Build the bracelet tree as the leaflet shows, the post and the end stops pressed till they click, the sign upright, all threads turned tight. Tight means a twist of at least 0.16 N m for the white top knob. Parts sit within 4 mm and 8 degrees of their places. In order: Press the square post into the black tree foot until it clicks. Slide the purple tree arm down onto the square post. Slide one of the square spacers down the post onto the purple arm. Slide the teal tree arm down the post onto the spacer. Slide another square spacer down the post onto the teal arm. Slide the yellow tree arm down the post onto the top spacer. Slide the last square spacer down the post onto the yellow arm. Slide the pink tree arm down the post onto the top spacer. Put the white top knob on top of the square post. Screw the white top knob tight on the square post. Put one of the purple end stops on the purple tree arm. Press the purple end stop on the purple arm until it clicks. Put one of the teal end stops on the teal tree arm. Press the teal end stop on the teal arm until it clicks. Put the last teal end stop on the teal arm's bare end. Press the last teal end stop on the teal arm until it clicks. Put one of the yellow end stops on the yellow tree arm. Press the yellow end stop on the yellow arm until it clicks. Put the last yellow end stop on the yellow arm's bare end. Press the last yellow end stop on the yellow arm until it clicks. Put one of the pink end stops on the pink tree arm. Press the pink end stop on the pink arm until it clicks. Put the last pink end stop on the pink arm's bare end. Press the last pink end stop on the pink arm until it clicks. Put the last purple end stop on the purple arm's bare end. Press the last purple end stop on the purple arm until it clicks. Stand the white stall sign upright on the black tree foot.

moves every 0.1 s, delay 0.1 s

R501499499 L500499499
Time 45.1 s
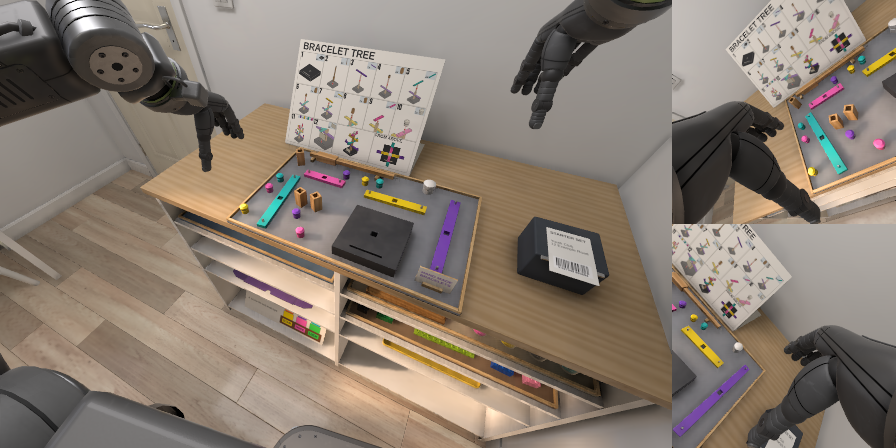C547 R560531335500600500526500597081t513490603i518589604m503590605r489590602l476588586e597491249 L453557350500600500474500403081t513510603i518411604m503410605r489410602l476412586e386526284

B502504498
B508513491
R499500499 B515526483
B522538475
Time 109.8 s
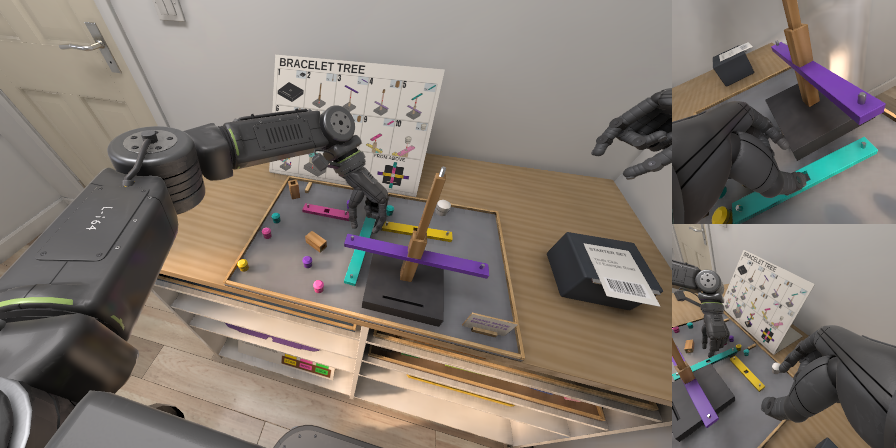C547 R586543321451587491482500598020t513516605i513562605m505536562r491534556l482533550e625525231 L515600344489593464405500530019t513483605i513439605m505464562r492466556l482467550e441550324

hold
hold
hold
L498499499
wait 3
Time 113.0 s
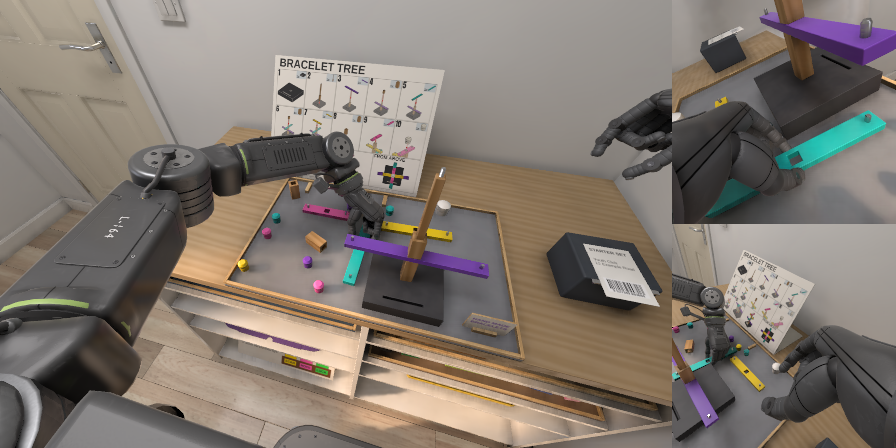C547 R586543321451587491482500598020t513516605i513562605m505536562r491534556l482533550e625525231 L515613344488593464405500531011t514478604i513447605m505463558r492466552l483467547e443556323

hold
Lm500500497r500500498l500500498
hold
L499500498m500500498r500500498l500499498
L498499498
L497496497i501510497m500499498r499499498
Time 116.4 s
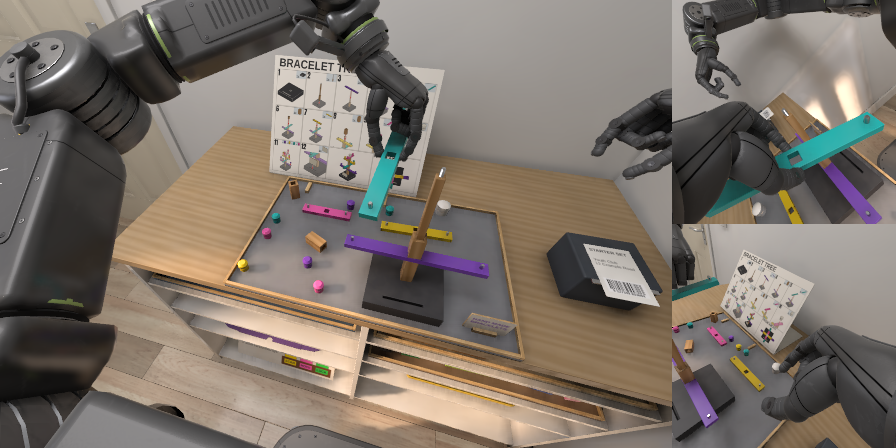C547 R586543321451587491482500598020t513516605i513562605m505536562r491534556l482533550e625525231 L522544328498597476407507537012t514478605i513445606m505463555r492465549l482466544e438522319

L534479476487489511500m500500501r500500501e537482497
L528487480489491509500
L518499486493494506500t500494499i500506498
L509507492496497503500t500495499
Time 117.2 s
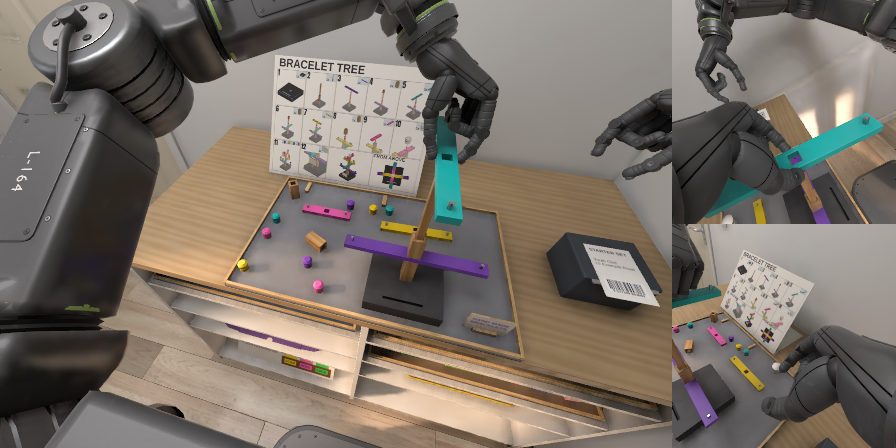C547 R586543321451587491482500598020t513516605i513562605m505536562r491534556l482533550e625525231 L534540321490592461403500525011t514478605i513446605m505463556r492465550l482465545e449518319

hold
hold
L498500499
L498501499499499500500
L498502499
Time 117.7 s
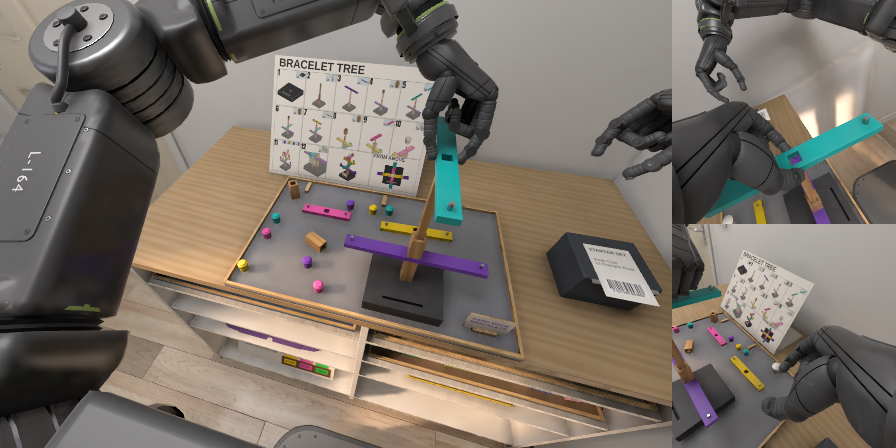C547 R586543321451587491482500598020t513516605i513562605m505536562r491534556l482533550e625525231 L534541321490592461403500525011t514478605i513446605m505463556r492465550l482465545e449518319

L498504500499498501500
L498505500
L498506500
L499506499
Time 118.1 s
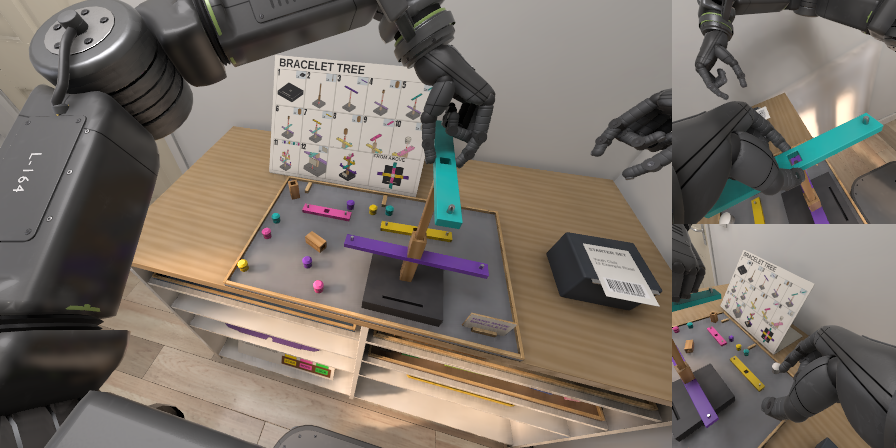C547 R586543321451587491482500598020t513516605i513562605m505536562r491534556l482533550e625525231 L533542321490591460403499523011t514478605i513446605m505463556r492465550l482465545e448519319

L499506499
L499506499
L498506499
L498506499
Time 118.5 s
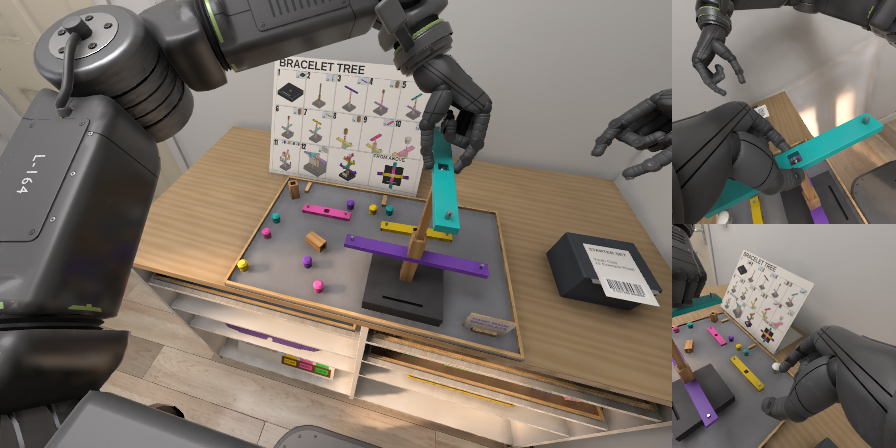C547 R586543321451587491482500598020t513516605i513562605m505536562r491534556l482533550e625525231 L534544321489591460403499523011t514478605i513446605m505463556r492465550l482465545e448520319

L498506499
L499505499
L499504499
hold
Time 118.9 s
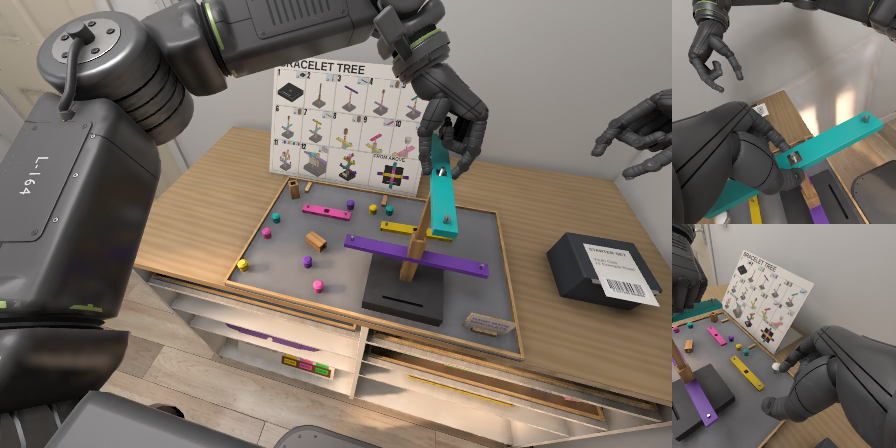C547 R586543321451587491482500598020t513516605i513562605m505536562r491534556l482533550e625525231 L534546321490591460403499523011t514478605i513446605m505463556r492465550l482465545e448521320

hold
L498500499
hold
hold
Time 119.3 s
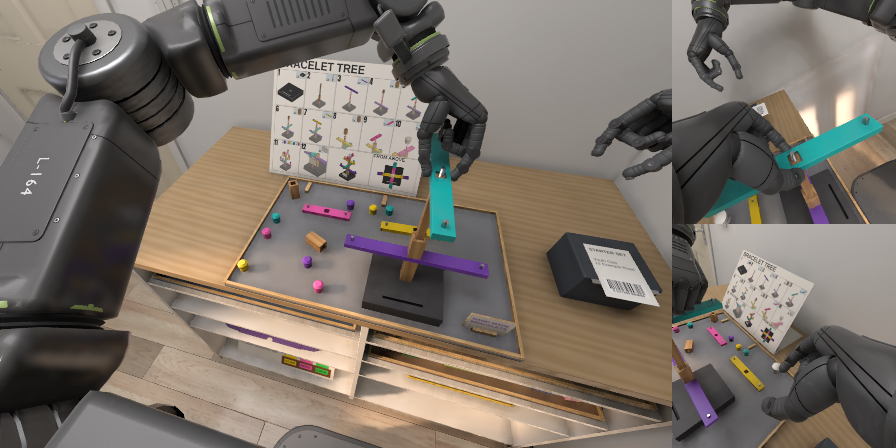C547 R586543321451587491482500598020t513516605i513562605m505536562r491534556l482533550e625525231 L533547321490591460403499523011t514478605i513446605m505463556r492465550l482465545e448521320

hold
L499506499
L499513499e500505502
L499526499e497511503
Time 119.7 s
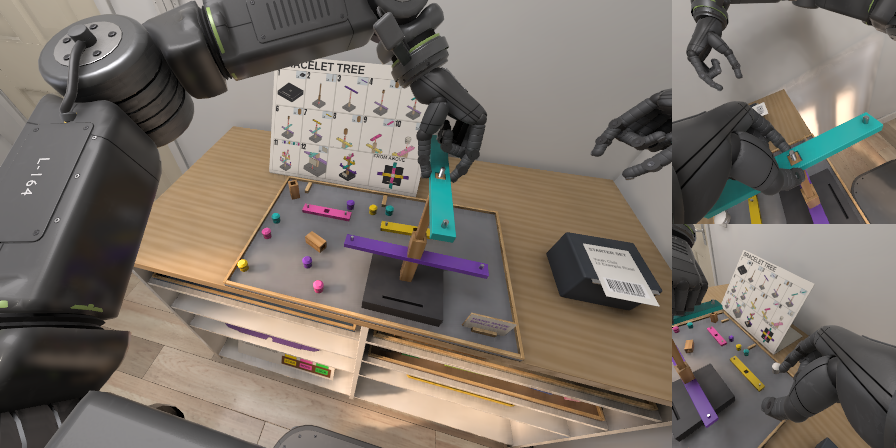C547 R586543321451587491482500598020t513516605i513562605m505536562r491534556l482533550e625525231 L534549321490591460403499523011t514478605i513446605m505463556r492465550l482465545e447522320

L499537499e497516505
L498546499499500500500e496521506
L499549499e497523506
L499546499499501500500e499523505
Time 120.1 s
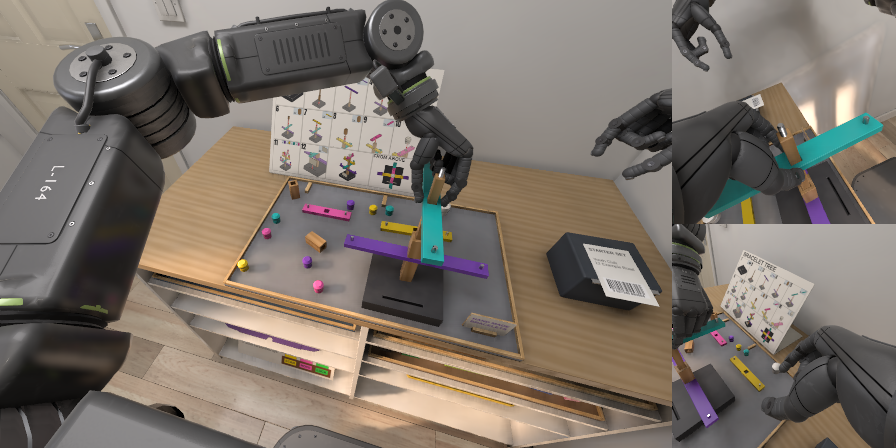C547 R586543321451587491482500598020t513516605i513562605m505536562r491534556l482533550e625525231 L534560321489591460403499523011t514478605i513446605m505463556r492465550l482465545e446526321

L499539499500503499500e501520504
L499528499500505499500i501505499e504516503
L499518499500507499500e509512503
L499509499501507500500e509509502
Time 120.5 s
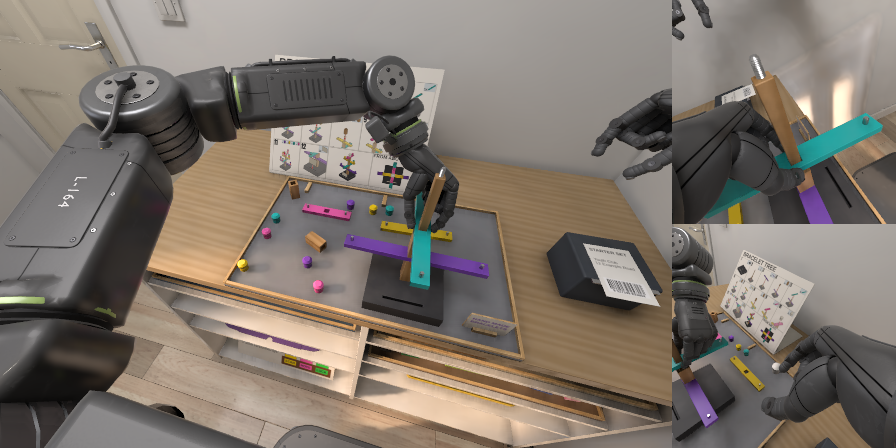C547 R586543321451587491482500598020t513516605i513562605m505536562r491534556l482533550e625525231 L534573320489591459404500527012t513478605i513445605m505463556r492465550l482465545e446532323

L499505499501506500500t500496499i501504499e507506501
Lt500499500i500501500
Lt500501500i500499500
L499500499t500501500i500499500
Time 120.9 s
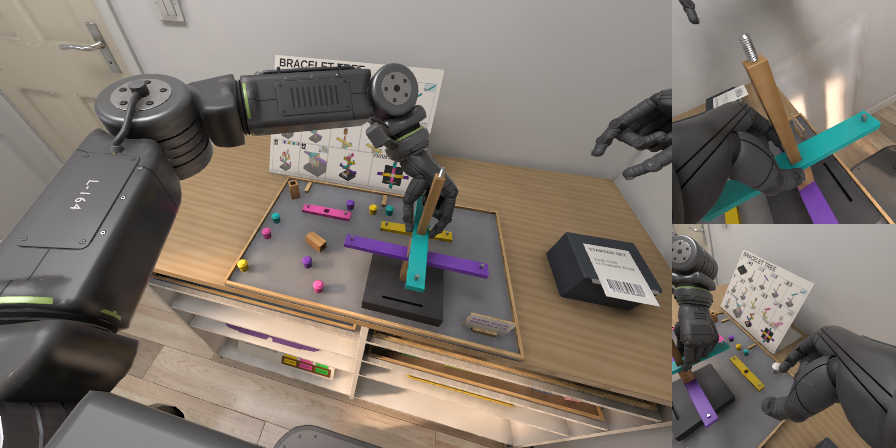C547 R586543321451587491482500598020t513516605i513562605m505536562r491534556l482533550e625525231 L534575321486591461406500533012t514479605i513445605m505463556r492465550l482465545e448535323

Lt500502500i500498500
Lt500503500i500498500
Lt500505500i500494500m500500501r500500501l500500501
Lm500501503r500501502l500501502
Lt499502500m500500505r500502503l500501503
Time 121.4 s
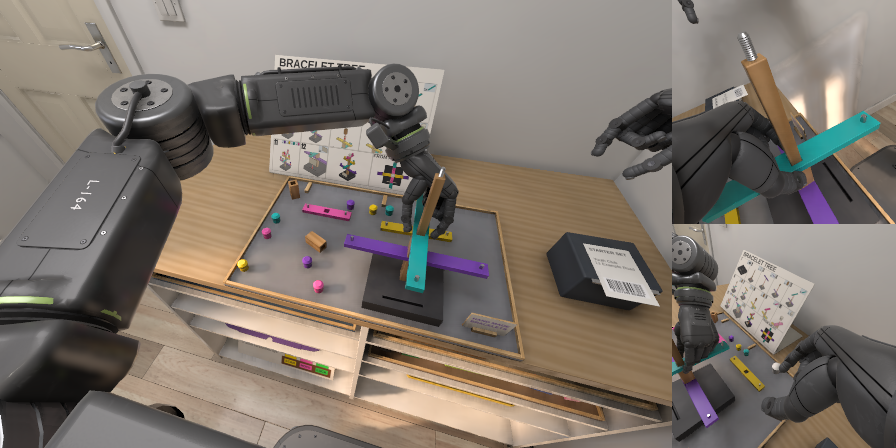C547 R586543321451587491482500598020t513516605i513562605m505536562r491534556l482533550e625525231 L534575321486591461406500533019t514483605i513440605m505463556r492465550l482466545e448535323

Lr500502503l500501503
Lm500500503r500501503l501501502
Lm500500502l501501502
Ll500500501
Lr500499501l500500501
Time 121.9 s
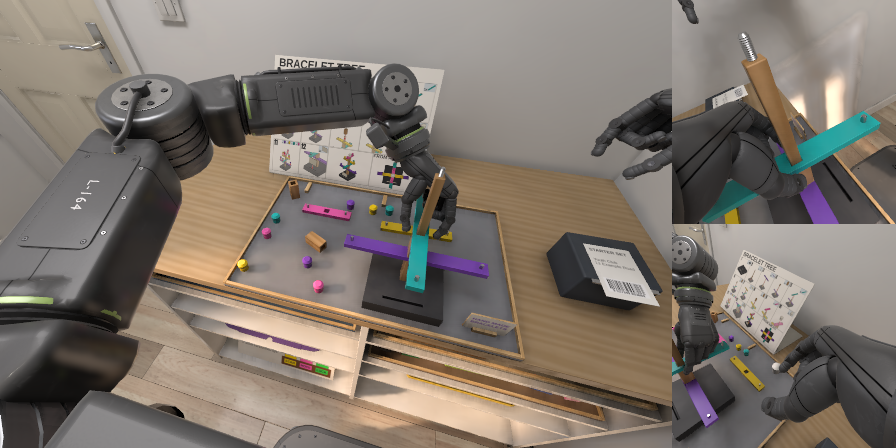C547 R586543321451587491482500598020t513516605i513562605m505536562r491534556l482533550e625525231 L534575321486591461406500533021t513484605i513438605m505463562r492467555l482467549e448535323

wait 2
L500494501
L501487504500498500500t500498500i500501500
L498477513500493501500t500499500
L493471524500485501500
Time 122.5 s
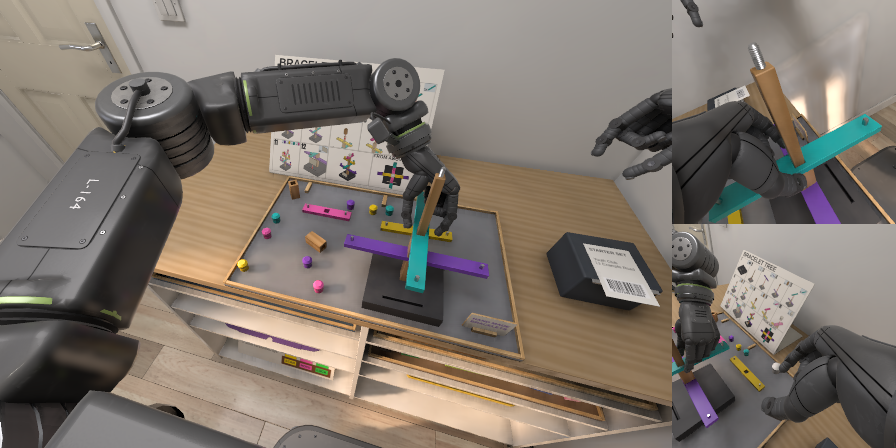C547 R586543321451587491482500598020t513516605i513562605m505536562r491534556l482533550e625525231 L534571322487591460405499531020t513483605i513438605m505463562r492466555l482467550e449533323

L483476535500475502500e478484496
L473485542501467502500e465484494
L465494544502461502500e455485491
L462499543503457502500e452486488
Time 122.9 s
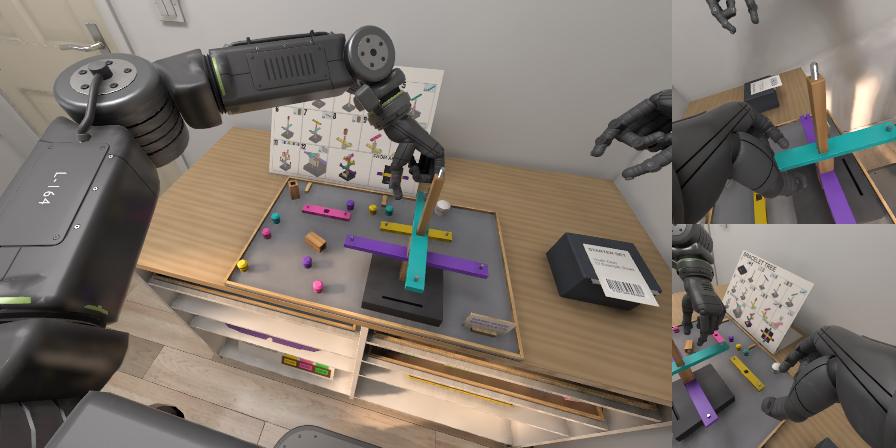C547 R586543321451587491482500598020t513516605i513562605m505536562r491534556l482533550e624525231 L529566333496591458400497504020t513483605i513438605m505463562r492466555l482467550e443529322

L460502540503456502500e452484484
L457504537504456502500
L449508529504456502500
L441513519505456501500
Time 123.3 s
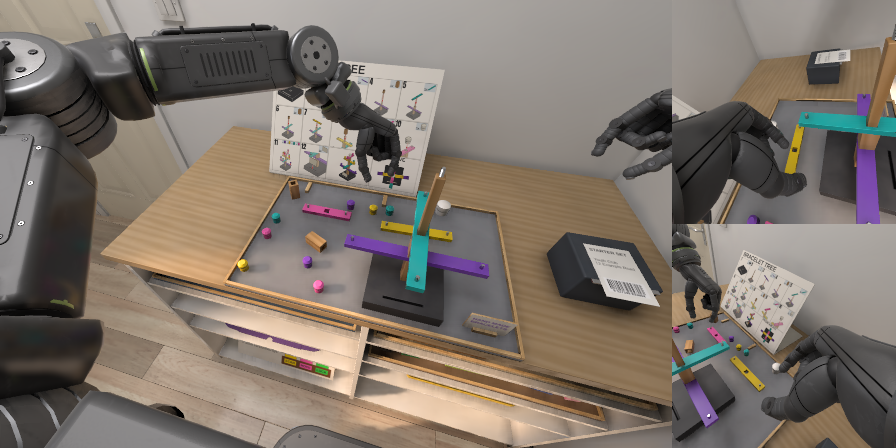C547 R586543321451587491482500598020t513516605i513562605m505536562r491534556l482533550e625525231 L514567348515593465414495449020t513483605i513438605m505463562r492466555l482467550e422522315

L434520507504456499500
L432525500503458497500e439506462
L435528507502459495500e444527468
L439529521502459494500e456536476
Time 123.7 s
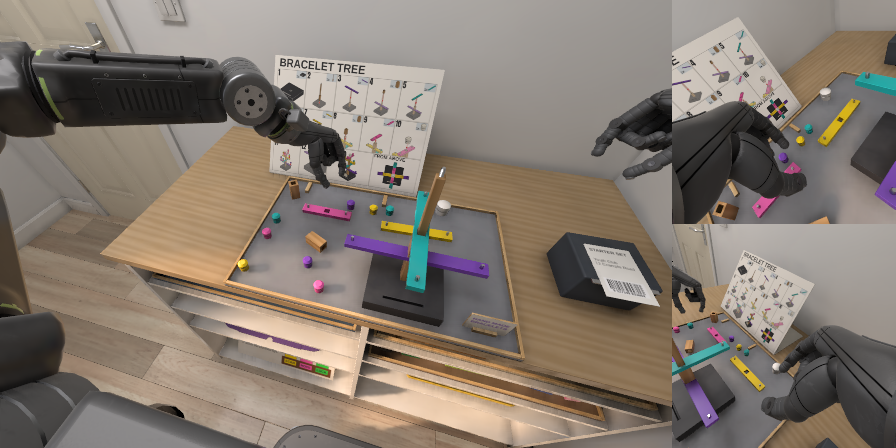C547 R586543321451587491482500598020t513516605i513562605m505536562r491534556l482533550e625525231 L493575351531593480448499414020t513483605i513438605m505463562r492466555l482467550e402523303

L444529537501458493500e471531484
L447528547500457493500
L452527552500457493500
L456526554500458494500
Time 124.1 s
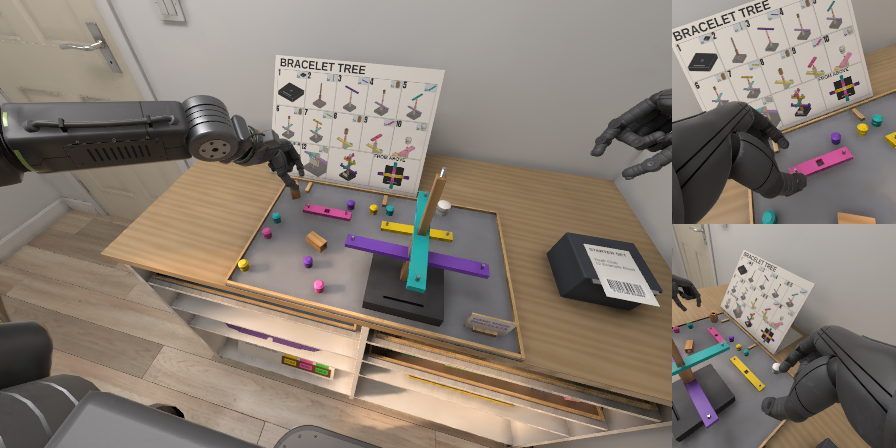C547 R586543321451587491482500598020t513516605i513562605m505536562r491534556l482533550e625525231 L476584365544590499494502400020t513483605i513438605m505463562r492466555l482467550e395532299

L463524549500463495500
L472523542499470496500
L485521528500480497500
L497519516500488499500e513504513
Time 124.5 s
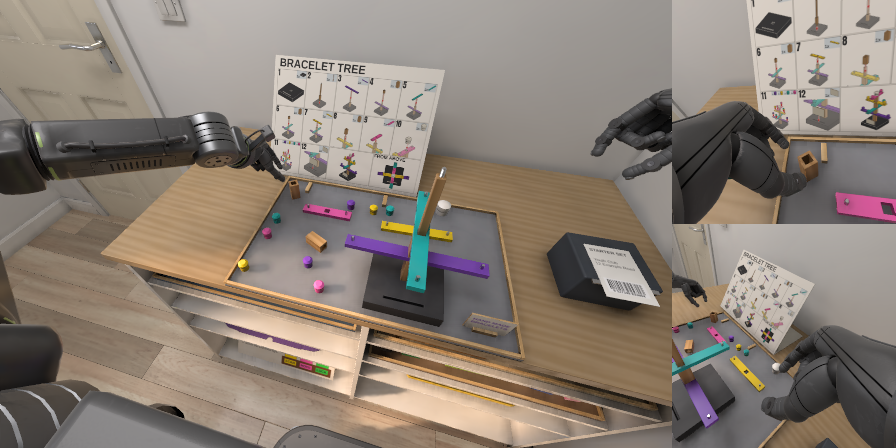C547 R586543321451587491482500598020t513516605i513562605m505536562r491534556l482533550e625525231 L466592380547587514530500404020t513483605i513438605m505463562r492466555l482467550e397536302

L502513507
hold
hold
L500500499
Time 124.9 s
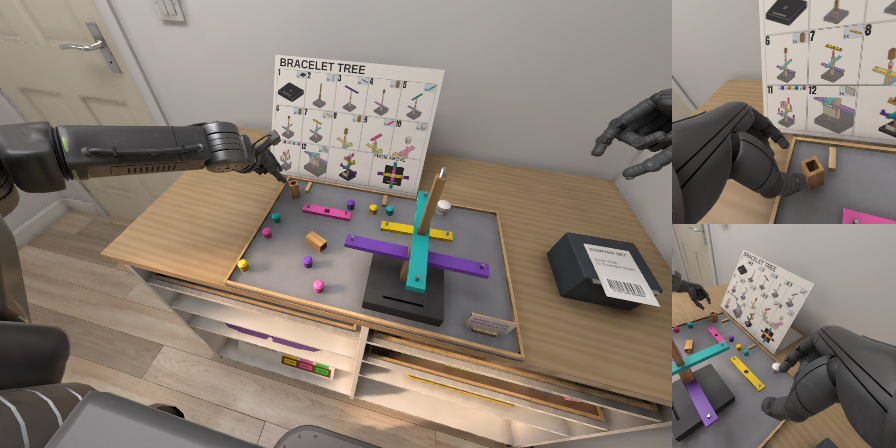C547 R586543321451587491482500598020t513516605i513562605m505536562r491534556l482533550e625525231 L467595382547587517534500406020t513483605i513438605m505463562r492466555l482467550e399536304

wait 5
L500499499
hold
hold
L502503500
L504507501
L508515502500500499500
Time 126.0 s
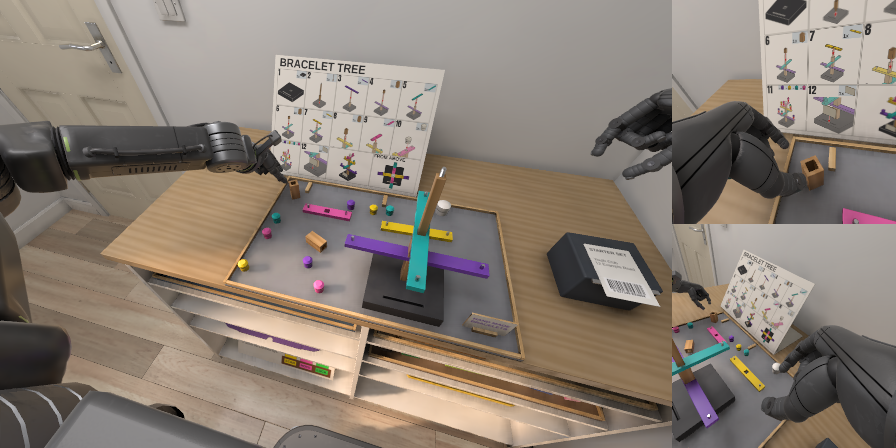C547 R586543321451587491482500598020t513516605i513562605m505536562r491534556l482533550e625525231 L467595383546587517534500406020t513483605i513438605m505463562r492466555l482467550e400537305

L510520503
L512523504501500499500
L511521504
L509516502
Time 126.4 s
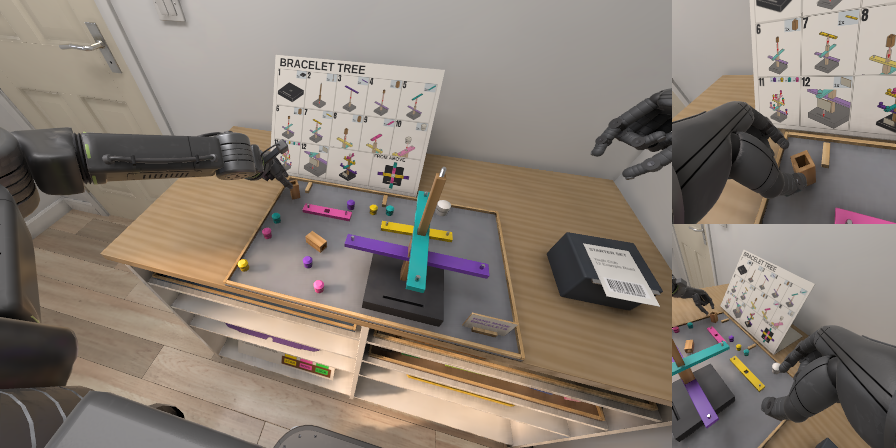C547 R586543321451587491482500598020t513516605i513562605m505536562r491534556l482533550e625525231 L470601384547587517534500406020t513483605i513438605m505463562r492466555l482467550e403539307

L506510501
L503505500
hold
hold
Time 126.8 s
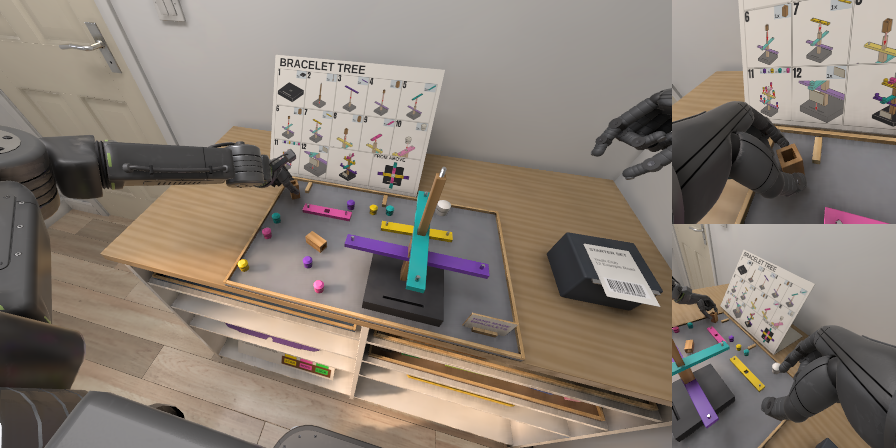C547 R586543321451587491482500598020t513516605i513562605m505536562r491534556l482533550e625525231 L473606385547586517534500406020t513483605i513438605m505463562r492466555l482467550e405541310

Lt500497500i500503500
Lt500494500i500505500
hold
Lt500495500i500505500
Lt500495500i500505500
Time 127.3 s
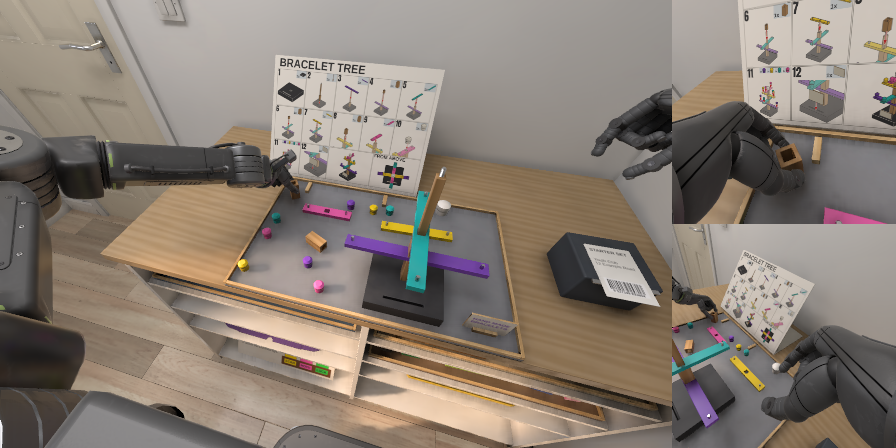C547 R586543321451587491482500598020t513516605i513562605m505536562r491534556l482533550e625525231 L473606385547586517534500406012t513478605i513443605m505463562r492466555l482467550e405542310

Lt500495500i500505500
Lt500498499i500503499
Lt500494498i500507498m500500499r500500499l500500499
Lt501489496i502511496m500500497r500500497l501500498
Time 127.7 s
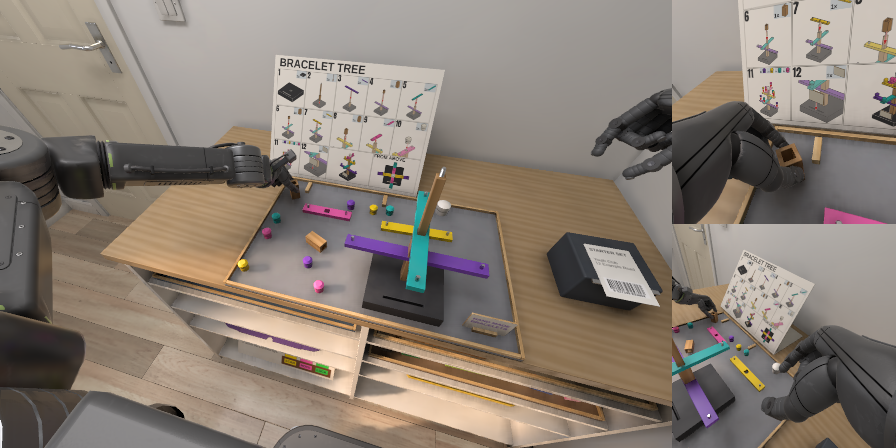C547 R586543321451587491482500598020t513516605i513562605m505536562r491534556l482533550e625525231 L473606385547586517534500406010t513477605i513445606m505463562r492466555l482467550e405542310

Lt501487496i502511496
Li502512497m500500497l501500498
Lm500500497r500500498l500500498
Lr500500498l500500498
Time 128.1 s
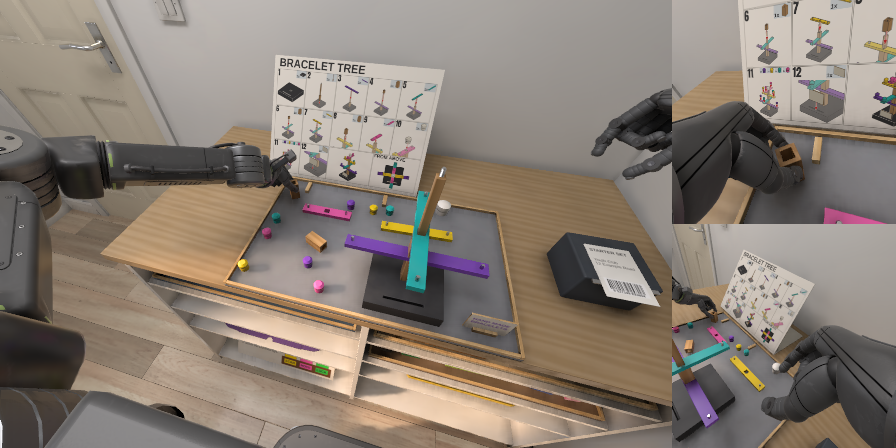C547 R586543321451587491482500598020t513516605i513562605m505536562r491534556l482533550e625525231 L473606385547586517534500406008t513475604i513446605m505463558r492466552l483467547e405542310

Lm500500497r500500498l500500498
hold
Lm500500498r500500498l500499498
Lm500500498r500500498
L499497499
L499492500
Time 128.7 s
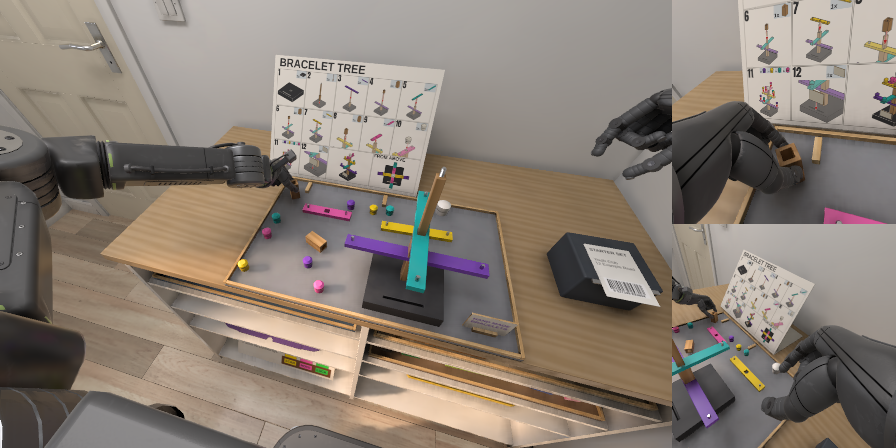C547 R586543321451587491482500598020t513516605i513562605m505536562r491534556l482533550e625525231 L473606385547586517534500406008t513475604i513446606m506463554r492466549l482466544e405542310

L501481497500501500500m500499499r499499499l500499499e499488498
L507467491500503500500e499482497
L516457481500505500500
L526451471500508500500
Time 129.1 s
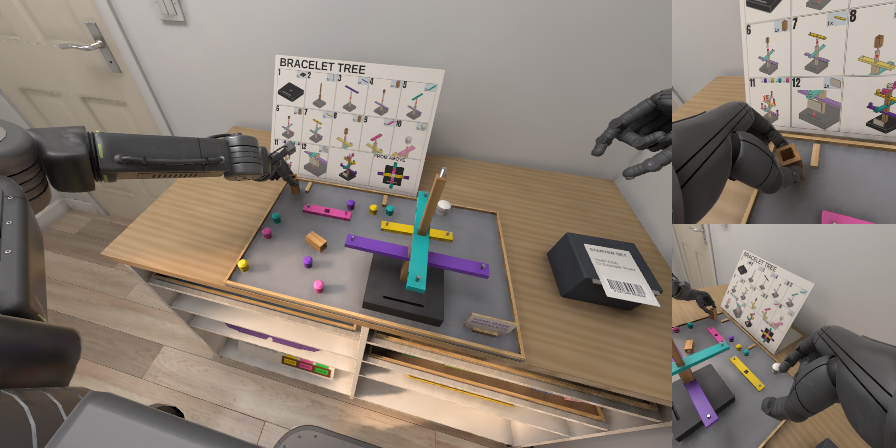C547 R586543321451587491482500598020t513516605i513562605m505536562r491534556l482533550e625525231 L475597382548586516532500405009t513475604i513446606m506462553r491465548l482465543e404537308

L534451463500510500500i502512496r500499499
L538451457500511500500e502477496
L540452455499512500500e505475497
L541452454499512500500e509474499
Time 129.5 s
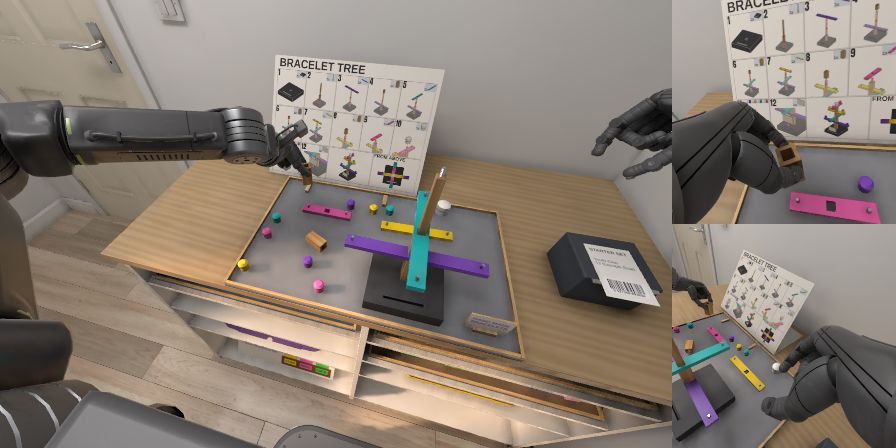C547 R586543321451587491482500598020t513516605i513562605m505536562r491534556l482533550e625525231 L486581370549586511521501402009t513476604i514446605m506462553r491465547l482465543e404530306

L542452454499513500500e511474500
L542452454500513500500e514475501
L542452453500513500500e516472500
L541452453500513500500e519471500
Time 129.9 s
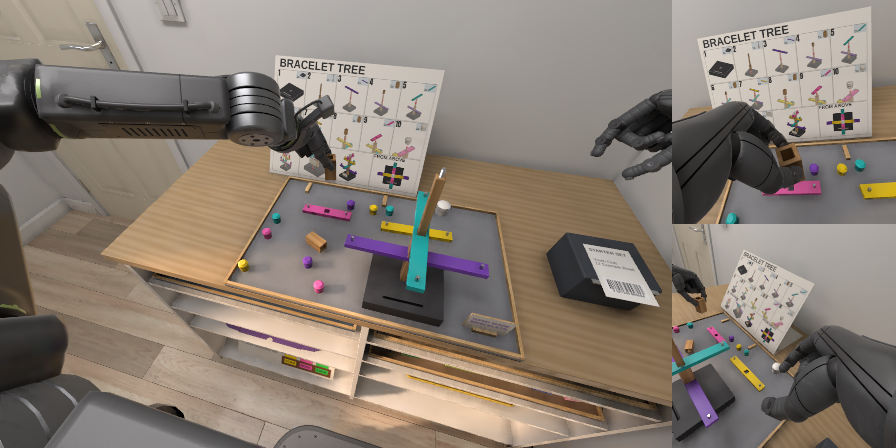C547 R586543321451587491482500598020t513516605i513562605m505536562r491534556l482533550e625525231 L498568357550586505509501400009t513476604i514446605m506462553r491465547l482465543e406523306

L541452454500513500500e521470499
L542452454499513500500e524470499
L542452454499513500500e526470499
L542451454499513500500e528470498
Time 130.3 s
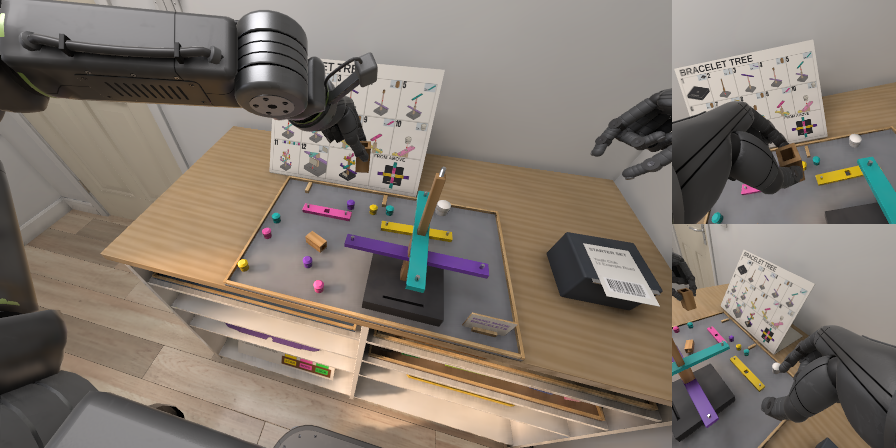C547 R586543321451587491482500598020t513516605i513562605m505536562r491534556l482533550e625525231 L512552342550587498495501400009t513476604i514446605m506462553r491465547l482465543e413513306

L540452455500513499500e529472497
L538455456500512499500e529474496
L534463461500511499500e527479496
L528474467500509500500
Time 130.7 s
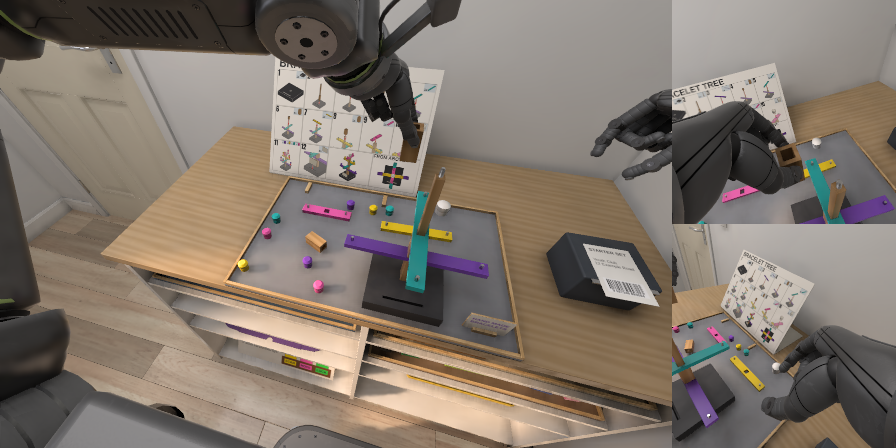C547 R586543321451587491482500598020t513516605i513562605m505536562r491534556l482533550e625525231 L525537327549587491481501402009t513476604i514446605m506462553r491465547l482465543e422504305

L520487476500506500500
L511500485
L505505493500502499500
L501506497
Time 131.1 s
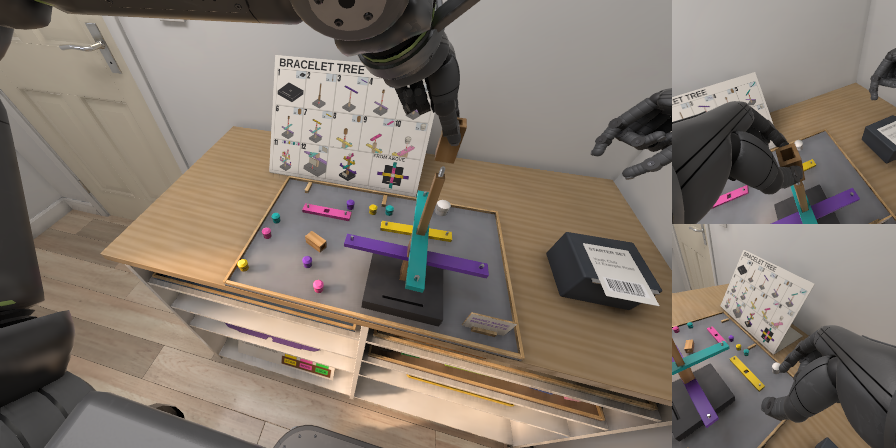C547 R586543321451587491482500598020t513516605i513562605m505536562r491534556l482533550e625525231 L532532319548587488475501403009t513476604i514446605m506462553r491465547l482465543e428499304

hold
hold
hold
hold
Lt502489497i501512496r500499500
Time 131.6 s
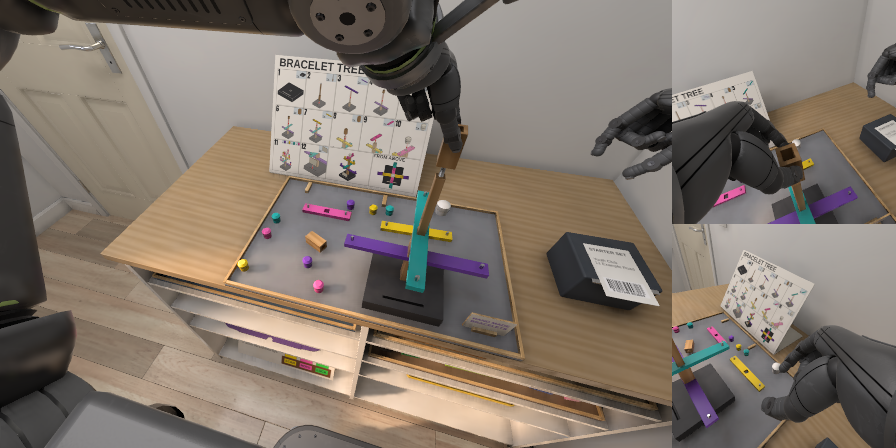C547 R586543321451587491482500598020t513516605i513562605m505536562r491534556l482533550e625525231 L533534319549586487474501403009t513476604i514446605m506462553r491465547l482465543e429499304

L498499500
hold
hold
L498500499
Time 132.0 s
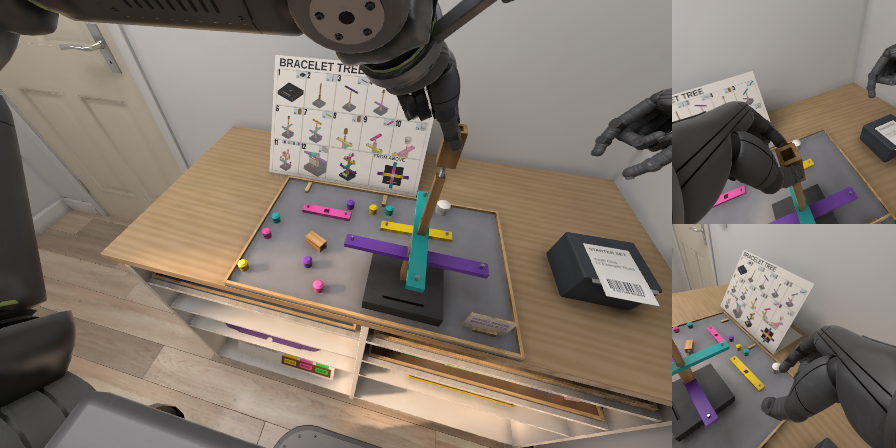C547 R586543321451587491482500598020t513516605i513562605m505536562r491534556l482533550e625525231 L533534319549586487474501403009t514476604i513446605m506462553r492464547l482465543e429500304

hold
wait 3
L499500499501499500500
L499501499502497500500
L499503498502496500500
